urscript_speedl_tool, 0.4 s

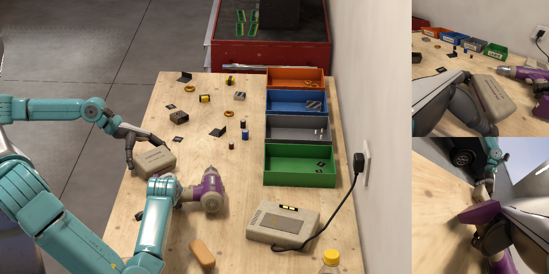R -84 1099 1487, 34 88 34, -23 -27 93, 0, tips 18 37 121, 20 51 122, 4 49 121. L -179 1087 1664, 33 63 -70, -84 -15 -52, 96, tips 11 8 123, 22 -116 116, 3 -109 123. Camera 1117, -1 52 86, 100 1 0

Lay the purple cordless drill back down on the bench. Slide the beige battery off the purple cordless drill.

speedl(in_tool([0.003, -0.003, 0.010, 0.01, 0.03, 0.02]), a=5) # right
rq_move(255) # right
set_thumb([-0.003, -0.010, 0.005]) # right
set_index([0.001, 0.006, 0.000]) # right
set_middle([0.002, 0.004, 0.001]) # right
speedl(in_tool([-0.001, 0.001, 0.003, 0.00, 0.00, 0.00]), a=5) # left
rq_move(15) # left
set_thumb([0.000, 0.018, 0.005]) # left
set_index([-0.001, -0.011, 0.000]) # left
set_middle([0.001, -0.008, 0.001]) # left
